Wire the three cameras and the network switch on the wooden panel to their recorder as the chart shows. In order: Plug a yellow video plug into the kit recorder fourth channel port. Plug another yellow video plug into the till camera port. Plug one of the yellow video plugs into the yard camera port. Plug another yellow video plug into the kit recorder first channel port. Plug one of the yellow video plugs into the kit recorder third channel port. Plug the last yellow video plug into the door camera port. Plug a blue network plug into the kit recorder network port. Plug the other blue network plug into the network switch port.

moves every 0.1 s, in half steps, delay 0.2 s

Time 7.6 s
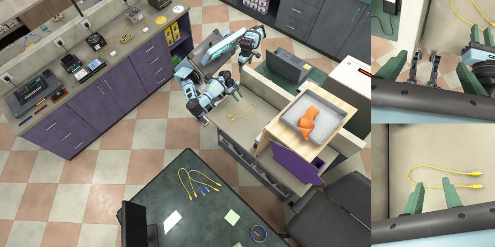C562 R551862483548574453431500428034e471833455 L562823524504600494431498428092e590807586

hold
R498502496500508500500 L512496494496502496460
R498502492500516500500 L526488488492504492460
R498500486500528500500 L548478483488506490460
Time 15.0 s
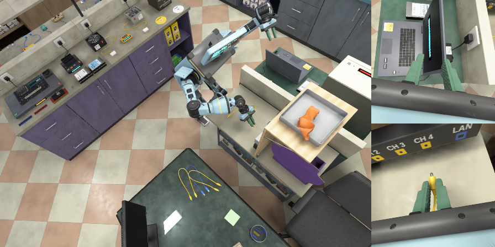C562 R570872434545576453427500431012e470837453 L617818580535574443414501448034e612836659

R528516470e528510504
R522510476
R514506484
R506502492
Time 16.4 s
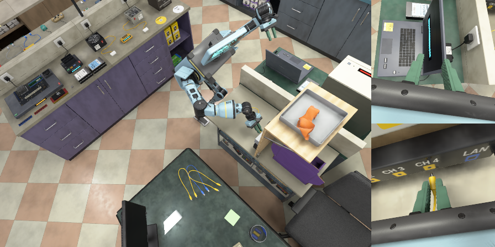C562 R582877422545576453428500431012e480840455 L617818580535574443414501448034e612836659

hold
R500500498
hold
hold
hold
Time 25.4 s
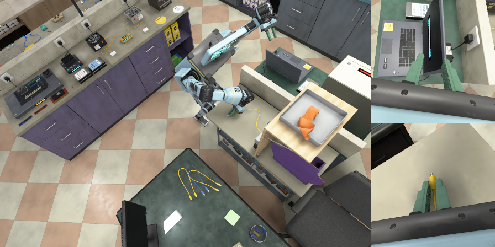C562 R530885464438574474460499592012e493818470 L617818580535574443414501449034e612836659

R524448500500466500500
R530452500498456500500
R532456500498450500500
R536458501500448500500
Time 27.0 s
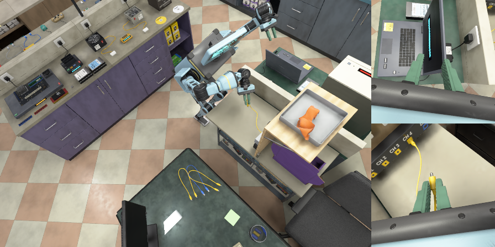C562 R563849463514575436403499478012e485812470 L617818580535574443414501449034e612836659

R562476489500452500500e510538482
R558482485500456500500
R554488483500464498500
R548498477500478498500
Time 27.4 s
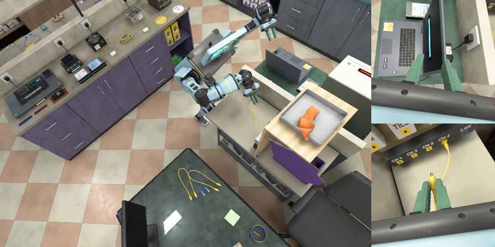C562 R577844461537576446417500444012e486820466 L617818580535575443414501448034e612836659

R542510469498488500500
R539514465498494500500
R535516463
R535518463
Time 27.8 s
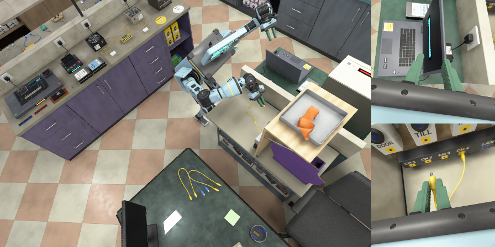C562 R587844455545575452427500432012e490824465 L617818580535574443414501448034e612836659

R535518463e526510510
R533516466e526506512
R528514470
R520512478
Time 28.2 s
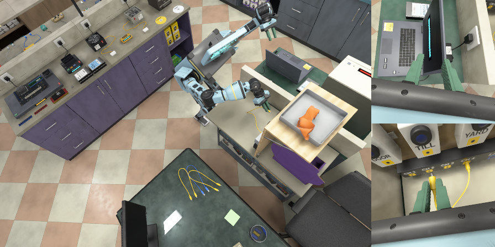C562 R595848447545575452427500431012e496827467 L617818580535574443414501448034e612836659

R512506484
R506500494
hold
R500500500
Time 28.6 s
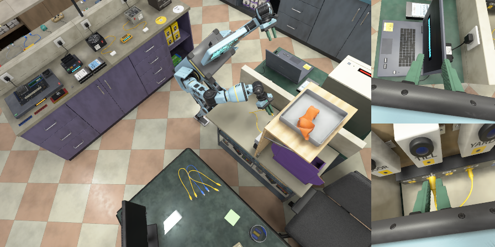C562 R599849443545575452427500431012e500829469 L617818580535574443414501448034e612836659

hold
R500500498
R504502494
R508502492502500502500
R512502488
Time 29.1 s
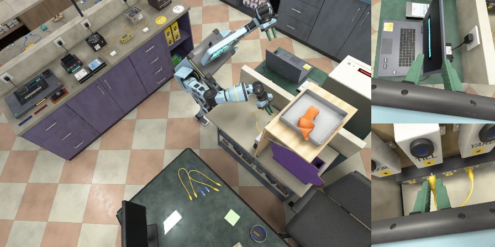C562 R599849442545575452427500431012e500829469 L617818580535574443414501449034e612836659

R514502486
R512502488
R506500494
hold
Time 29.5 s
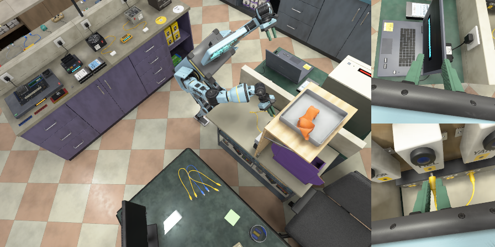C562 R602850440545576453427500431012e504830471 L617818580535574443414501448034e612836659

hold
hold
R502498500
hold
hold
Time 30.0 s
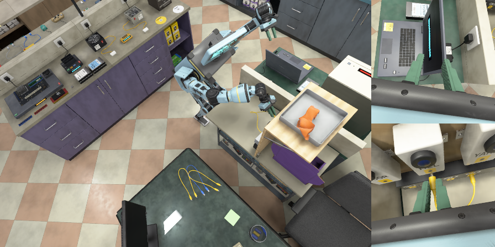C562 R602850439545576453427500431012e504831471 L617818580535574443414501449034e612836659

R500498500
hold
hold
hold
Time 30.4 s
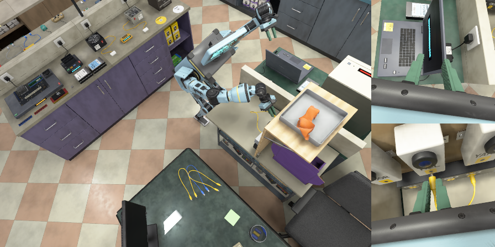C562 R603850439545576453427500431012e505830472 L617818580535574443414501449034e612836659

R500500498
hold
R504502496
R506502492
R508502490
R510500488
R512500486500500500500
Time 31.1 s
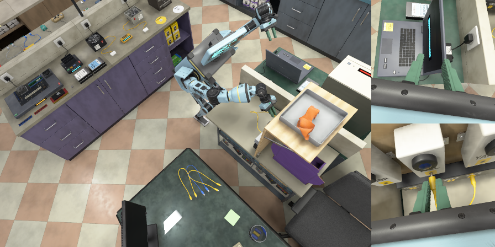C562 R603850438545576453427500431012e506831472 L617818580535574443414501448034e612836659

R512498484
R512500484
R514500482
hold
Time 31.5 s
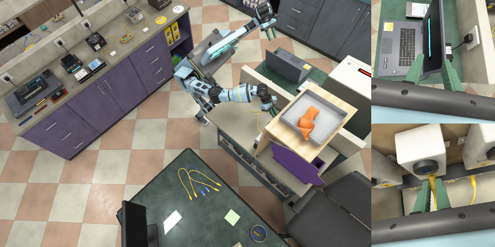C562 R604849438544578454428500431011e509831475 L617818581535574443414501449034e612836659

hold
hold
hold
R508502490500502500500
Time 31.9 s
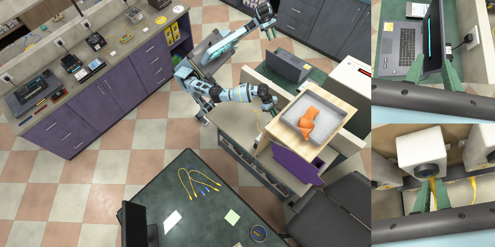C562 R605849437543578454428500431012e510831476 L617818581535574443414501449034e612836659

R506502490502500500500
R506502490498496498500
R506502490494494494500
R506502490492498492500
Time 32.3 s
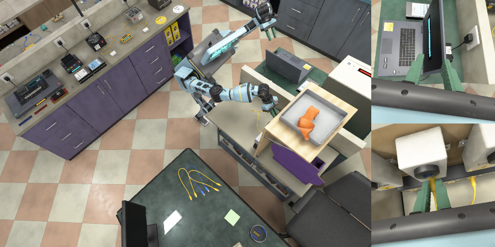C562 R605849437542579455427500431011e511831477 L617818581535574443414501448034e612836659

R508502492492504492500
R508502492496508496500
R506500492502508500500
R506500492502502502500
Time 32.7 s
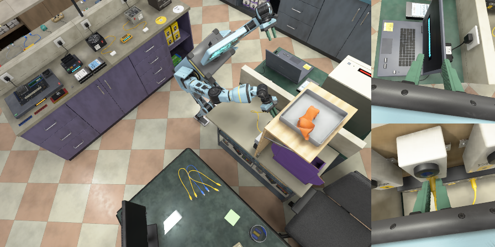C562 R605849437545576453428500431012e508831474 L617818581535574443414501449034e612836659

R506500490500496500500
R506500490498496498500
hold
hold
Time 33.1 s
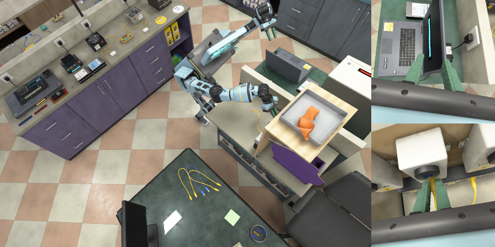C562 R605849436543577454427500432012e511831477 L617818581535574443414501448034e612836659

R502504496
R498506500
hold
hold
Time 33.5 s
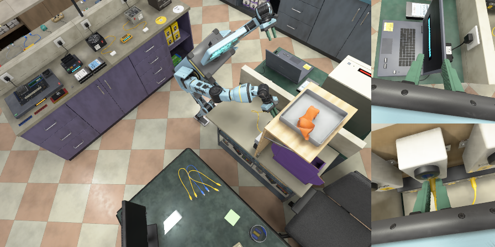C562 R605849436544577453427500431012e510831476 L617818581535574443414501448034e612836659

hold
R498504500502500500523
R500504500
hold
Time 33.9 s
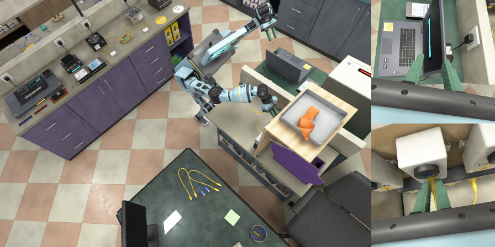C562 R605849436545576453427500431012e509831475 L617818580535574443414501449034e612836659

R500502500500500502500
hold
hold
L498500498
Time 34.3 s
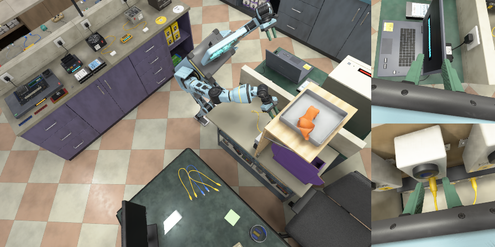C562 R605850436544576453427500431035e509832475 L617818580535574443414501448034e612836659

L498502494
R500498500 L492508484
R500496502 L485516466498498500500
R496488506 L475522446498496500500
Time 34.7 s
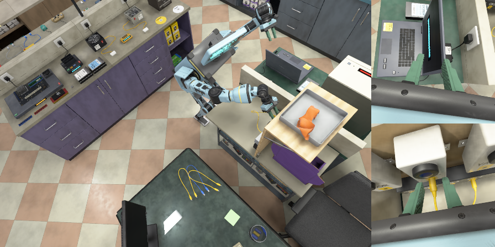C562 R605850436544577453427500431035e509832475 L617819580535574443414501448034e612836659

R488480512 L465530427500496500500
R480470520e476478492 L459536415500496500500
R472460528e470468492 L457538409500496500500
R463456539 L455538409498494500500e509478426
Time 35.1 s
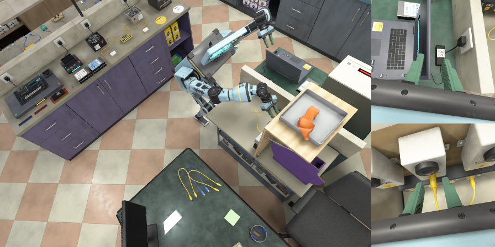C562 R603847438544577453427500431035e508830474 L611824567536574444416500446034e615834652

R455460547500500500500 L455538409498494502500e505478422
R445466555500498498500 L457536413500496502500
R437476561500494500500 L463534421500496500500
R431486565502490500500 L471526438
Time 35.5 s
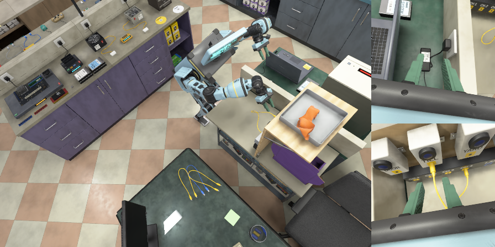C562 R595838448545576453427500431035e500824471 L601833547538574445418500442034e617829635

R427496567502488500500e441512463 L479518458498498500500
R425502567500486500500e442512467 L486510476
R425506567500484500500
R423504567500484500500
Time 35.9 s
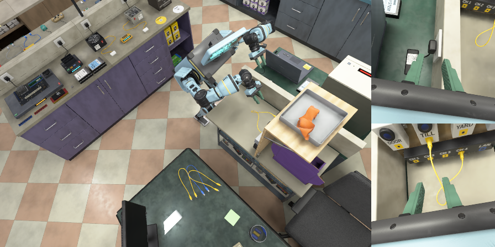C562 R579836462549576456433500426035e486822464 L596838535540574446420500440034e616828621

R423506567500484500500
R427508563500484500500
R435508557502484500500e464518483 L500502500
R447506547502488500500e476516488
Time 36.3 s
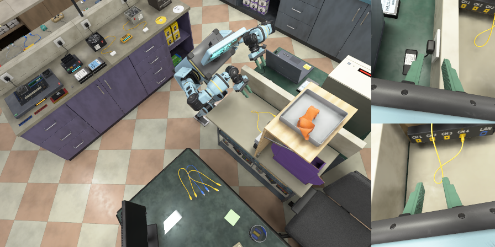C562 R562837476554575461442500419035e474824459 L595838534540574446420500440034e616828620

R464504531500492500500
R480502520
R492500508
hold
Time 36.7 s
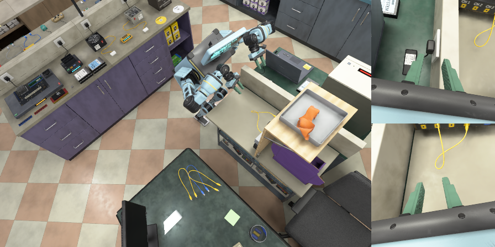C562 R552838485558574466449500414035e467826456 L595838534540574446420500440034e616828620

hold
L500498500
R500494500e506506496 L500492500
R498482502e514506496 L498482502e502500488
R500470502e516496498 L498470502e504498482
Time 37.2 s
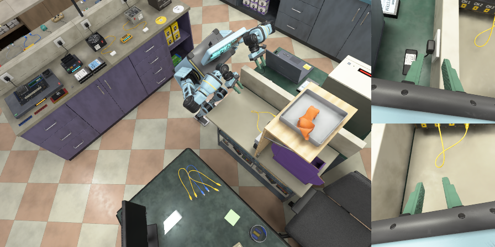C562 R551838485557574466449500414035e467826456 L595838534540574446420500440034e616828620

R500462500e516486500 L500462500e500488482
R500452500e516480502 L500452500e498478484
R500450500e514478502 L500450500e496476486
R500458500e508476502 L500458500e496474490
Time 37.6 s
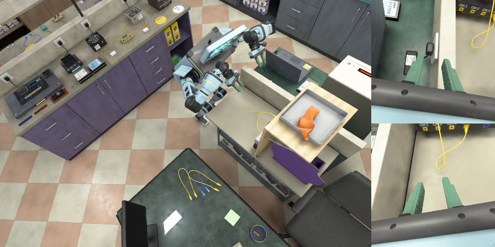C562 R551832486557574466449500414035e470825456 L595832534540574446420500440034e616826617

R500464500e506476502 L500464500e498474492
R500458500e506472502 L500458500e496470494
R500458500e504470504 L500458500e496470494
R500466500e502474502 L500466500e498474496
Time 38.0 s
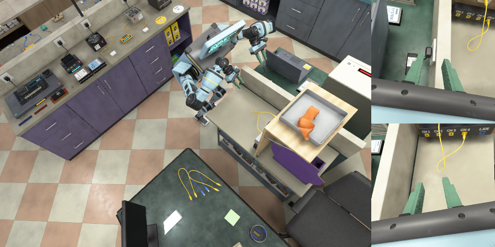C562 R551822486557574466449500414035e473820457 L595822535540574446420500441034e616820615

R500462500e504472502 L500460500e496470494
R500456500e504468504 L500456500e496466494
R500456500e504468504 L500458500e496466496
R500458500e502468504 L500458500e496466498
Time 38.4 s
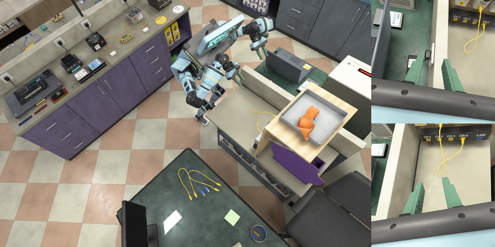C562 R551813486557574466449500414035e474813458 L595813535540574446420500441034e615814613

R500460500e502470504 L500458500e496468496
R500458502e502470504 L500460500e496468496
R500460500e502468504 L500460500e494466498
R500460500e500468506 L500458500e494464498
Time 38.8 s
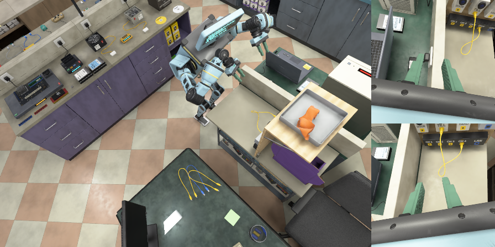C562 R551804486557574466449500414035e475806459 L595803535540574446420500441034e614806612

R500464500e502472506 L500462500e494472496
R500468500e504478506 L500468500e496478494
R502478498e502484504 L502478498e494484498
R504490498e502494504 Le496492498
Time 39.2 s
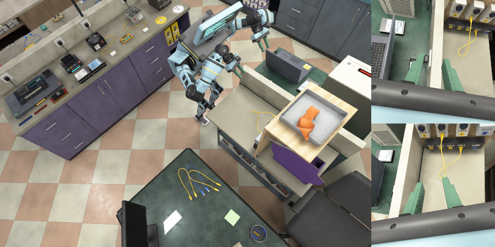C562 R551795486558574466449500414035e475799460 L595794535540574446420500441034e613799612

R502500498e506506502 L502502498
R502502498502500500500e504508500
R500504498e504506500 L500504500502500502500
Re500492502
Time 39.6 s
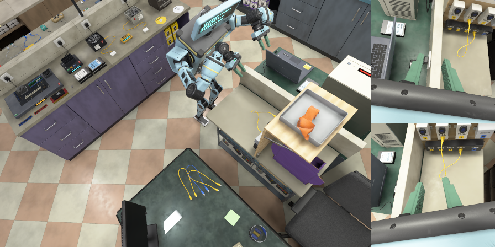C562 R551792486558574466449500414035e476798461 L595791534540574445419500441034e612797612

R498498502
B500499500
B501496498
B503492495
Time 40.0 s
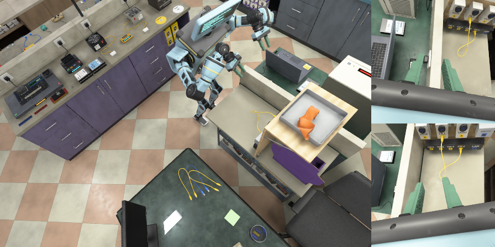C562 R551792485557575466449501414035e476798461 L595792534539575446420500441034e612798611

B504487492
B506483490
B507478487
B509474485
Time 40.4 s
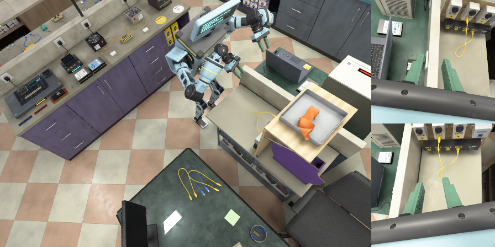C562 R549792482557575466448500415035e473798458 L593792530539574445419499442034e611798606

B510471483
B510469482
B511466480
B512465479
